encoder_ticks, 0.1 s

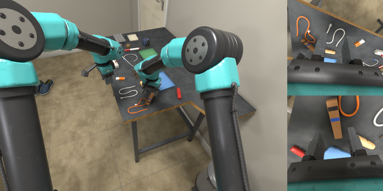R joints -22 53 94 -27 45 64, 658 -25 871, 0 0 -100, 35 94 0, 50. L joints -11 35 100 -25 52 -28, 634 210 982, 0 -1 -100, 82 57 0, 34. Camera 49 2 1500, 67 2 -74, 3 -100 0
1797,2646,3115,1741,2555,2774,50,1923,2442,3185,1767,2640,1733,34

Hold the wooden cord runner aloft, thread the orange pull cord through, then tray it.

1795,2653,3111,1739,2550,2780,50,1920,2442,3191,1763,2636,1730,34
